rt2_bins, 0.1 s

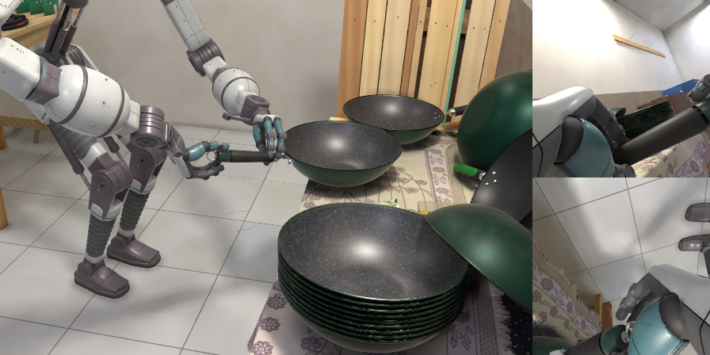R 552 -163 669, 54 84 -11, -35 10 -93, 48, tips 21 23 153, 30 92 155, 6 92 155. L 656 -55 651, 42 -67 -61, -58 32 -75, 23, tips 22 -37 153, 30 -80 155, 6 -80 154. Base. Camera 1251 -1411 1347, -36 81 -46, 91 42 2

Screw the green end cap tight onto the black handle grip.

0 128 127 128 125 130 124 152 128 128 128 128 128 128 128 128 128 128 128 128 128 128 128 238 128 128 128 128 128 128 128 128 128 128 128 128
